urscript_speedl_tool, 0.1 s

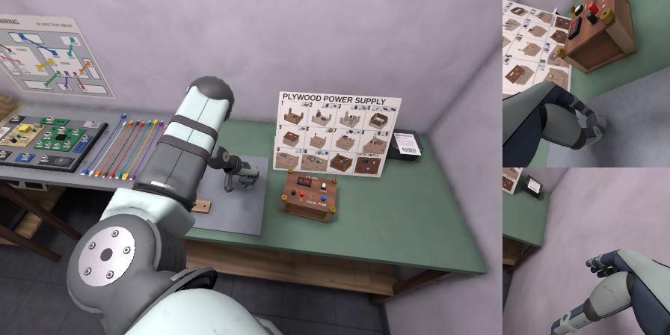R 520 213 -184, 0 100 0, 69 0 73, 81, tips 13 -10 103, 18 89 104, 3 90 105, -11 90 102. L -7 714 482, 0 100 -1, -92 0 -39, 8, tips 12 -24 105, 13 -51 106, 5 -37 57, -9 -34 51. Base. Head 43 52. Camera 763, 0 79 61, 100 0 0

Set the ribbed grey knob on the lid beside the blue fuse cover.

speedl(in_tool([0.000, 0.000, 0.000, 0.00, 0.00, 0.00]), a=5) # right
rq_move(0) # right
set_thumb([0.000, 0.000, 0.000]) # right
set_index([0.000, 0.000, 0.000]) # right
set_middle([0.000, 0.000, 0.000]) # right
set_ring([0.000, 0.000, 0.000]) # right
speedl(in_tool([0.038, -0.039, -0.185, 0.00, 0.00, 0.00]), a=5) # left
rq_move(255) # left
set_thumb([0.000, 0.000, 0.000]) # left
set_index([0.000, 0.000, 0.000]) # left
set_middle([0.000, 0.000, 0.000]) # left
set_ring([0.000, 0.000, 0.000]) # left
set_base([0.000, 0.000, 0.00])
set_head([0.00, 0.00])
